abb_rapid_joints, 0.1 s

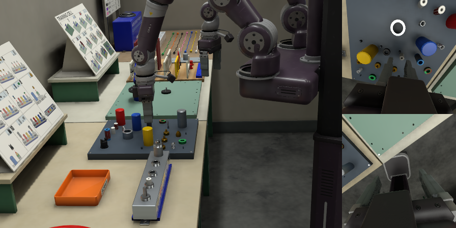R joints -20 14 22 118 0 26 21, 352 -81 155, 0 0 -100, 0 -100 0, 94. L joints 9 36 22 101 -1 22 21, 433 250 66, -1 0 -100, 49 -87 -1, 30. Torso joints 797. Base. Camera -443 1526 648, 49 -80 -35, -86 -50 -6
T_ROB_R: MoveAbsJ [-20.4,14.2,22.4,117.8,-0.2,25.5,20.6], vmax, fine, tool0;
T_ROB_R: g_MoveTo 94.0;
T_ROB_L: MoveAbsJ [9.1,36.3,22.0,100.5,-0.8,21.5,21.3], vmax, fine, tool0;
T_ROB_L: g_MoveTo 30.1;
Set_torso [796.7];
Set_base [0.0,0.0,0.0];

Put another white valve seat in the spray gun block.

T_ROB_R: MoveAbsJ [-20.5,14.2,22.5,117.9,-0.1,25.5,20.6], vmax, fine, tool0;
T_ROB_L: MoveAbsJ [8.2,38.6,22.6,99.0,0.7,19.8,20.8], vmax, fine, tool0;
T_ROB_L: g_MoveTo 30.7;
Set_base [0.2,0.0,0.0];
